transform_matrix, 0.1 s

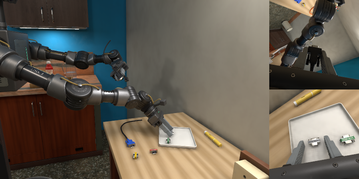R 813 -374 21, 61 -37 -70, -52 -86 0, 52. L 619 -149 263, -17 -97 -17, 66 -24 72, 33. Camera 407 -1095 440, 29 92 -25, 96 -30 0
right matrix: 0.601 -0.517 0.609 0.813 -0.360 -0.856 -0.371 -0.374 0.714 0.004 -0.701 0.021; gripper: 0.052
left matrix: 0.736 0.656 -0.171 0.619 -0.014 -0.237 -0.971 -0.149 -0.677 0.717 -0.165 0.263; gripper: 0.033

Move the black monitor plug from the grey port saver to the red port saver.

right matrix: 0.602 -0.524 0.603 0.806 -0.373 -0.852 -0.368 -0.369 0.706 -0.003 -0.708 0.038
left matrix: 0.736 0.655 -0.171 0.619 -0.014 -0.237 -0.971 -0.149 -0.677 0.717 -0.165 0.263; gripper: 0.000
